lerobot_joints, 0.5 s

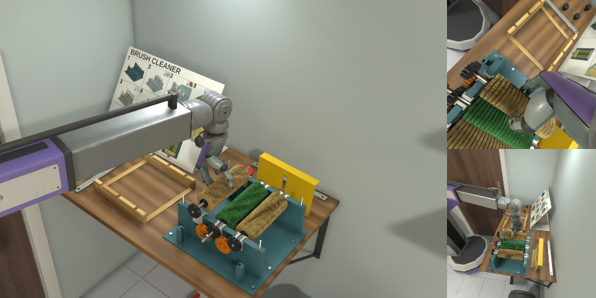R joints 12 88 273 -3 -87 -102, 771 -204 131, 0 -64 -77, 1 77 -64, 50, tips 15 13 122, 24 78 123, 7 78 123, -7 29 64, -17 31 56. Torso joints 688. Base. Camera -12 -762 955, 66 47 -59, 61 -79 5
{"j1.pos": 12.4, "j2.pos": 87.7, "j3.pos": 272.7, "j4.pos": -2.8, "j5.pos": -86.9, "j6.pos": -101.9, "grip.pos": 54, "thumb_x.pos": 15.1, "thumb_y.pos": 13.5, "thumb_z.pos": 122.3, "index_x.pos": 24.2, "index_y.pos": 78.4, "index_z.pos": 123.3, "middle_x.pos": 6.6, "middle_y.pos": 78.2, "middle_z.pos": 123.2, "ring_x.pos": -7.5, "ring_y.pos": 28.8, "ring_z.pos": 64.1, "little_x.pos": -16.6, "little_y.pos": 30.8, "little_z.pos": 56.4, "t1.pos": 687.9, "forward.pos": 0.0, "left.pos": 0.0, "turn_left.pos": 0.0}

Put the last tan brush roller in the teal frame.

{"j1.pos": 12.4, "j2.pos": 85.9, "j3.pos": 271.9, "j4.pos": -2.8, "j5.pos": -84.7, "j6.pos": -102.3, "grip.pos": 37, "thumb_x.pos": 15.1, "thumb_y.pos": 25.0, "thumb_z.pos": 120.3, "index_x.pos": 23.7, "index_y.pos": 72.1, "index_z.pos": 123.0, "middle_x.pos": 6.3, "middle_y.pos": 69.1, "middle_z.pos": 121.2, "ring_x.pos": -7.8, "ring_y.pos": 28.7, "ring_z.pos": 62.8, "little_x.pos": -16.4, "little_y.pos": 30.9, "little_z.pos": 57.9, "t1.pos": 687.9, "forward.pos": -0.1, "left.pos": 0.0, "turn_left.pos": 0.0}
